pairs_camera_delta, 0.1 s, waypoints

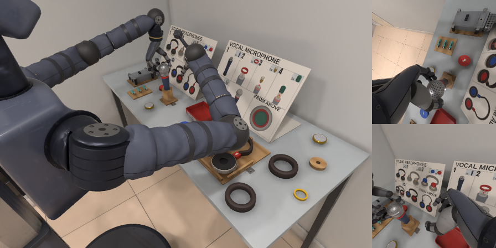R 9 -232 975, -43 33 84, 67 -51 54, 29, tips 15 16 124, 15 78 126, 6 44 74, -10 40 66, -22 39 60. L -108 -266 1072, 54 69 49, 84 -44 -31, 52, tips 15 -13 124, 24 -81 126, 6 -79 126, -10 -40 66, -21 -40 59. Base. Camera 637, -9 -78 -62

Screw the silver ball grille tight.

R: position x=+0 y=+0 z=+0 rotation rx=+0.0 ry=-0.2 rz=-0.2 grip=+1 thumb thumb_x=+0 thumb_y=-1 thumb_z=+0 middle middle_x=-1 middle_y=+0 middle_z=+0 ring ring_x=+0 ring_y=+0 ring_z=+0 little little_x=+0 little_y=+0 little_z=+0 | L: position x=+0 y=-1 z=+1 rotation rx=+0.5 ry=+4.8 rz=+3.9 grip=-9 thumb thumb_x=+0 thumb_y=-2 thumb_z=+0 index index_x=+0 index_y=+7 index_z=+0 middle middle_x=+0 middle_y=+6 middle_z=+0 ring ring_x=+0 ring_y=-1 ring_z=-1 little little_x=+0 little_y=+0 little_z=+0
